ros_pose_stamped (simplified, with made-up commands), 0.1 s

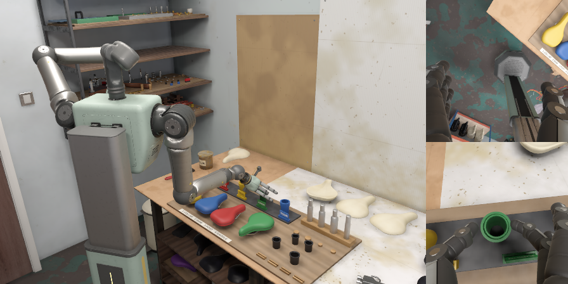R 578 -464 87, 56 -43 -71, -58 -81 4, 46, tips 0 -36 145, 23 82 144, 0 27 147, -23 79 145. L 451 263 537, 0 0 -100, 0 -100 0, 126, tips 0 76 145, 23 -74 147, 0 -74 147, -23 -74 147. Base. Camera -1139 -769 1059, 88 29 -36, 29 -95 -5
right_pose: {position: {x: 0.5779, y: -0.4644, z: 0.0868}, orientation: {x: 0.882, y: -0.274, z: 0.359, w: 0.134}}
right_gripper: {position: 0.0459}
right_thumb: {thumb_x: 0.0000, thumb_y: -0.0365, thumb_z: 0.1448}
right_index: {index_x: 0.0230, index_y: 0.0816, index_z: 0.1439}
right_middle: {middle_x: 0.0000, middle_y: 0.0271, middle_z: 0.1467}
right_ring: {ring_x: -0.0230, ring_y: 0.0785, ring_z: 0.1447}
left_pose: {position: {x: 0.4508, y: 0.2629, z: 0.5371}, orientation: {x: -1.000, y: 0.000, z: 0.001, w: 0.001}}
left_gripper: {position: 0.1261}
left_thumb: {thumb_x: 0.0000, thumb_y: 0.0757, thumb_z: 0.1449}
left_index: {index_x: 0.0230, index_y: -0.0741, index_z: 0.1465}
left_middle: {middle_x: 0.0000, middle_y: -0.0741, middle_z: 0.1465}
left_ring: {ring_x: -0.0230, ring_y: -0.0741, ring_z: 0.1465}
base: {forward: 0.0000, left: 0.0000, turn_left: 0.000}

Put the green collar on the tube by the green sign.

right_pose: {position: {x: 0.5789, y: -0.4642, z: 0.0940}, orientation: {x: 0.882, y: -0.273, z: 0.359, w: 0.133}}
right_gripper: {position: 0.0574}
right_thumb: {thumb_x: 0.0000, thumb_y: -0.0445, thumb_z: 0.1448}
right_index: {index_x: 0.0230, index_y: 0.0905, index_z: 0.1379}
right_middle: {middle_x: 0.0000, middle_y: 0.0341, middle_z: 0.1457}
right_ring: {ring_x: -0.0230, ring_y: 0.0895, ring_z: 0.1387}
left_pose: {position: {x: 0.4507, y: 0.2630, z: 0.5371}, orientation: {x: -1.000, y: 0.000, z: 0.001, w: 0.001}}
base: {forward: -0.0001, left: 0.0001, turn_left: 0.000}
